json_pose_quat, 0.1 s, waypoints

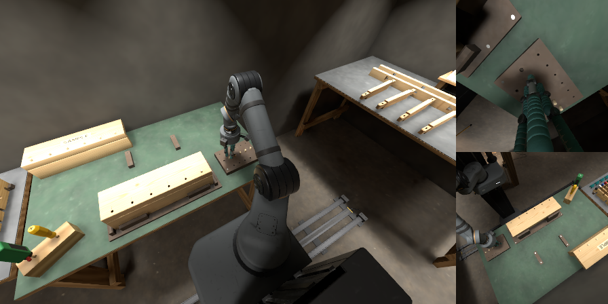R 546 -175 64, 0 0 -100, 100 1 0, 20. Base. Camera 6 132 867, 55 -30 -78, -48 -88 0
{"arm": {"position": [0.546, -0.175, 0.064], "rotation": [0.001, -0.704, -0.710, 0.001], "gripper": 0.020}, "base": [0.000, 0.000, 0.000]}

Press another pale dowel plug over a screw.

{"arm": {"position": [0.546, -0.173, 0.054]}}
